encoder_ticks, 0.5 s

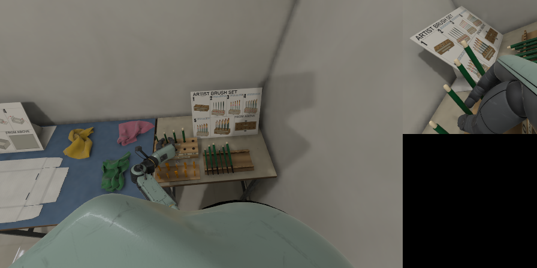R joints -83 12 72 -71 -71 166, 368 538 876, 58 71 -41, 77 -64 -3, 5, tips 20 39 148, 21 74 150, 8 53 78, -13 51 69. Torso joints 707. Base. Head 40 54. Camera 86 47 1677, 45 37 -81, 64 -77 0
1105,2179,2870,1244,1240,3935,5,20,39,148,21,74,150,8,53,78,-13,51,69,707,0,0,2048,2499,2668

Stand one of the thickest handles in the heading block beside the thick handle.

1084,2121,3014,1299,1189,3834,5,20,38,148,21,73,150,8,52,87,-13,49,79,707,0,0,2048,2497,2668
